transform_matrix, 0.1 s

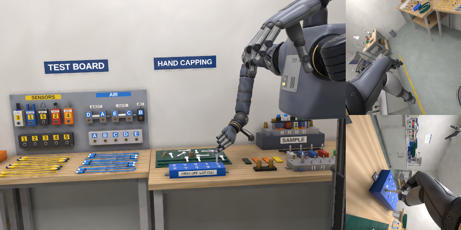R 297 -403 92, 77 8 -63, 0 99 13, 0, tips 16 38 124, 16 57 125, 7 45 63, -10 43 56, -22 42 50. L 291 365 485, 0 0 -100, -100 0 0, 96, tips 15 12 123, 21 -106 124, 4 -106 125, -13 -107 122, -28 -104 102. Base. Camera 519 995 505, -2 -99 -17, -100 2 -4
right matrix: -0.638 0.004 0.770 0.297 0.103 0.991 0.080 -0.403 -0.763 0.130 -0.633 0.092; gripper: 0.000; thumb: 0.016 0.038 0.124; index: 0.016 0.057 0.125; middle: 0.007 0.045 0.063; ring: -0.010 0.043 0.056; little: -0.022 0.042 0.050
left matrix: 0.000 -1.000 0.000 0.291 -1.000 0.000 0.000 0.365 0.000 0.000 -1.000 0.485; gripper: 0.096; thumb: 0.015 0.012 0.123; index: 0.021 -0.106 0.124; middle: 0.004 -0.106 0.125; ring: -0.013 -0.107 0.122; little: -0.028 -0.104 0.102
base: 0.000 0.000 0.000

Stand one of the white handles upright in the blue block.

right matrix: -0.638 0.004 0.770 0.297 0.102 0.992 0.080 -0.403 -0.763 0.130 -0.633 0.086; thumb: 0.017 0.049 0.120; index: 0.018 0.047 0.122; little: -0.021 0.041 0.051
